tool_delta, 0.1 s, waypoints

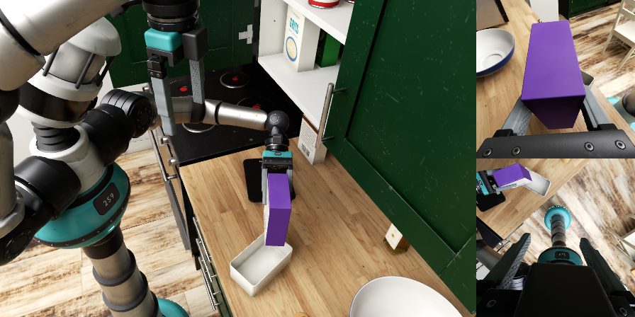R -81 315 442, 0 100 0, -40 0 -92, 80. L 111 729 602, -3 53 -85, -100 -1 3, 54. Camera 1862, 0 69 73, 100 -1 0

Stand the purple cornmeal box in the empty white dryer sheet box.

R500500500500500500500 L530512561460501526494
